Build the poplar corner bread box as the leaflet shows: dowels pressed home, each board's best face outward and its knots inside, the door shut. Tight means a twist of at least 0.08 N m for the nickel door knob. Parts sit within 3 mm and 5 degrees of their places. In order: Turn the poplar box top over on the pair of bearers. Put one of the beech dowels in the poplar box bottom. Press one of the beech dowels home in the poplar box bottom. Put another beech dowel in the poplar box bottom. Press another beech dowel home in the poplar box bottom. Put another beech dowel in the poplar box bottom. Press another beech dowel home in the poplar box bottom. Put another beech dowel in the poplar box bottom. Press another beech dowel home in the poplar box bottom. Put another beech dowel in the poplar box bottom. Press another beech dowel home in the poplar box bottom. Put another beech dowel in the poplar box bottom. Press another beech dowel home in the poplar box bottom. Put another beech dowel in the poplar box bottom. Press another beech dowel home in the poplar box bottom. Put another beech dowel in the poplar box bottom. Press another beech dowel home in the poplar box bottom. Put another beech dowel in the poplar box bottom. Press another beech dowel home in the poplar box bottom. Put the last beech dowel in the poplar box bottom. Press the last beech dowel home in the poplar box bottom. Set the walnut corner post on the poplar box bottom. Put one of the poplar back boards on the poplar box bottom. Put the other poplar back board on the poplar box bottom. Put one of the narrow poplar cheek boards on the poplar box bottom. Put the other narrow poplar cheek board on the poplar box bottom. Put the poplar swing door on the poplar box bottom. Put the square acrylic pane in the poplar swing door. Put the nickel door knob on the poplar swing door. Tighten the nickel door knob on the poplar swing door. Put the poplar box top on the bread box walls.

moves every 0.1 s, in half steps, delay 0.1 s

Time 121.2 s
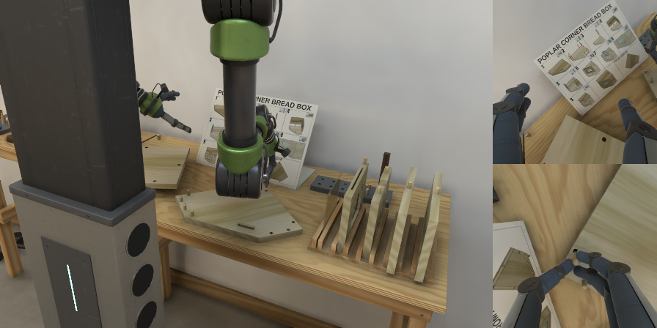C525 R519653552500600500445500417000t500491645i512510647m488504645e500600451 L447607580566540564539554426126t500575645i512426647m488426647e398600475

hold
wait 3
R501500497
R501504496
R501508496
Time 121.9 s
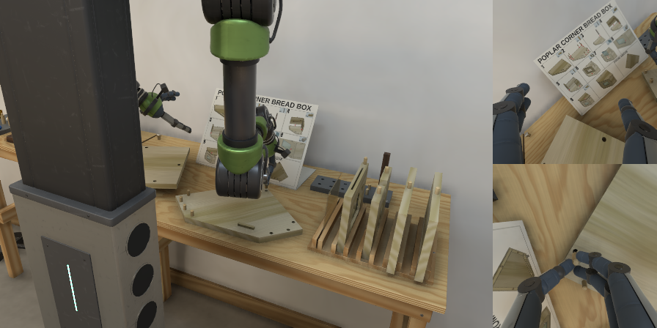C525 R519653552500600500445500417000t500491645i512510647m488504645e500600451 L447607580566540564539554426126t500575645i512426647m488426647e398600475

R500512494
R501516496
R501520496
R501520497
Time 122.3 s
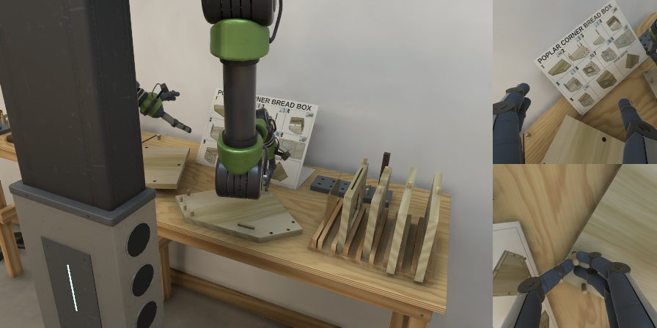C525 R519655551500600500445500417000t500491645i512510647m488504645e500600451 L447607580566540564539554426126t500575645i512426647m488426647e398600475

R500516500t500503499i500495498
R499510498t500501500i500498500
Rt500499500i500501500m500501500
Rt500498500i500502500m500503500
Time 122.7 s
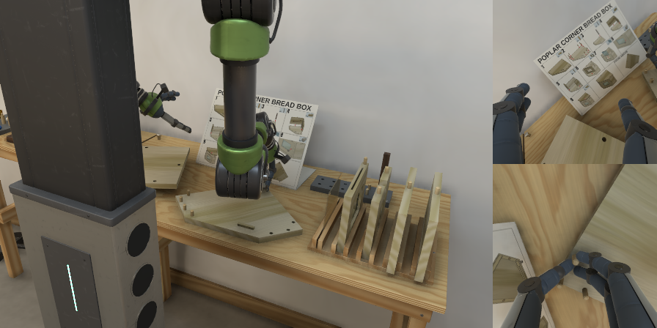C525 R519658551500600500445500417000t500490646i512511647m488504645e500600451 L447607580566540564539554426126t500575645i512426647m488426647e398600475

R499500498t500497499i500503499m500504500
Rt500496500i500505500m500505501
Rt500493500i500505500m500509501
Rt500495500m500508501
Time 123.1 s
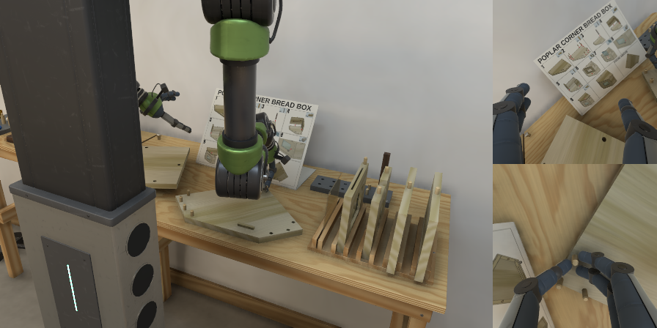C525 R519658551500600500445500417008t500486645i512514647m488509645e500600451 L447607580566540564539554426126t500575645i512426647m488426647e398600475

Rm500506501
hold
R499496498m500502500
R499482498
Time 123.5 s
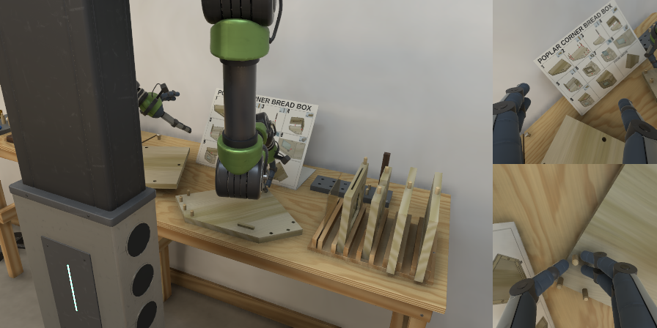C525 R519658551500600500445500417017t500482645i512517647m488516646e500600451 L447607580566540564539554426126t500575645i512426647m488426647e398600475

R499470498m500501500
R497464492
R497468486
R494478477
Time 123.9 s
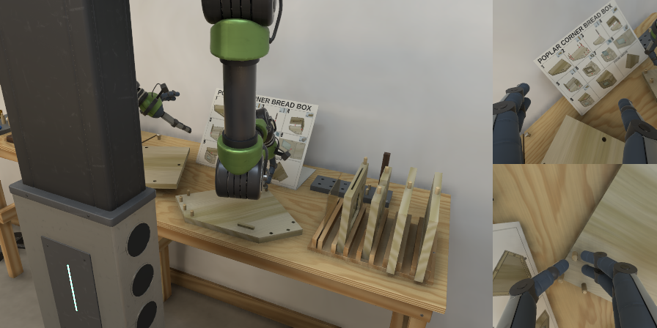C525 R519654551500600500445500417017t500482645i512517647m488517646e500600450 L447607580566540564539554426126t500575645i512426647m488426647e398600475

R492490471
R491506473
R494516481
R497526491
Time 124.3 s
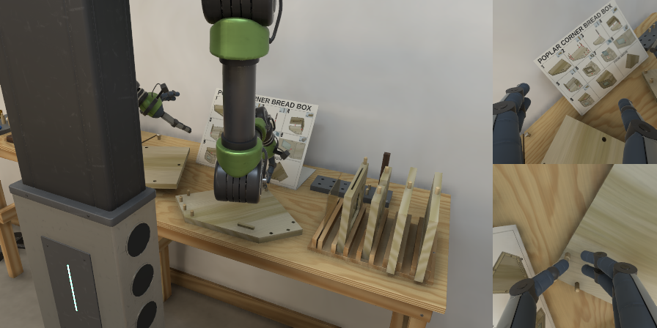C525 R518653547500600500445500417017t500482645i512517647m488517646e499600446 L447607580566540564539554426126t500575645i512426647m488426647e398600475

R498532494
R499532496
R498538494t500498501
R497538492t500496502
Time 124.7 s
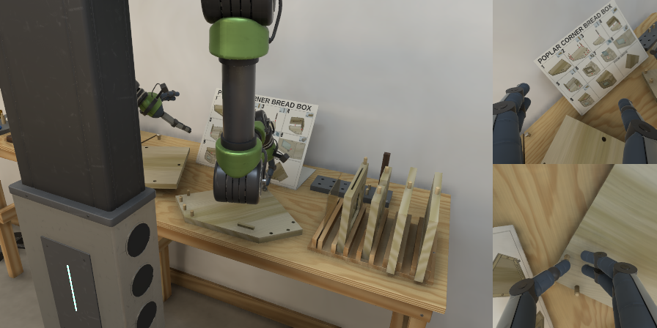C525 R518655548501600502445502417014t500485643i512517647m488517646e499600446 L447606580566539564539554426126t500575645i512426647m488426647e398600475

R497532491t500495503
R496512489t500494504
R496490489t500493505
R497472491t500493505
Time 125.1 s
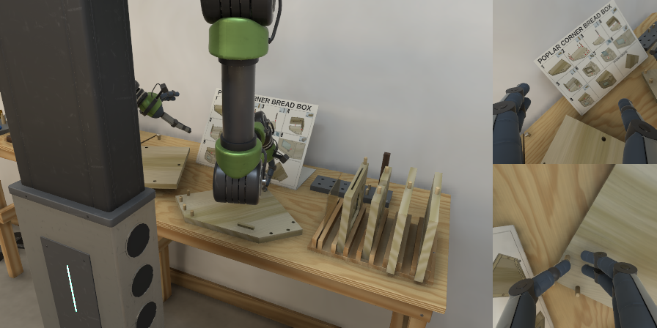C525 R518655547501600502445502417016t500483644i512517647m488517646e499600446 L447607580566539564539554426126t500575645i512426647m488426647e398600475

R498460494t500494504
R499460498t500498501
Rt500502499
Rt500504498
